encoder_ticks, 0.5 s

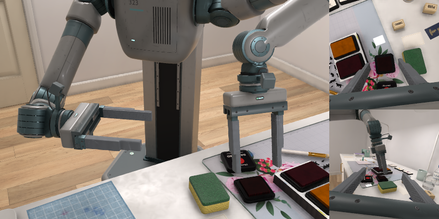R joints 45 7 -34 83 -72 66 -61, 610 160 148, -17 98 0, 98 17 -1, 110. L joints -43 126 29 122 -100 59 93, 565 417 82, 29 18 -94, 52 -85 0, 86. Torso joints 547. Camera 1213 421 565, -83 -28 -49, -32 95 0
2557,2123,1659,2989,1234,2799,1355,110,1561,3483,2373,3435,913,2724,3111,86,547

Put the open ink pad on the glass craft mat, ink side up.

2557,2123,1659,2987,1234,2800,1354,110,1633,3478,2392,3451,987,2779,3077,86,548
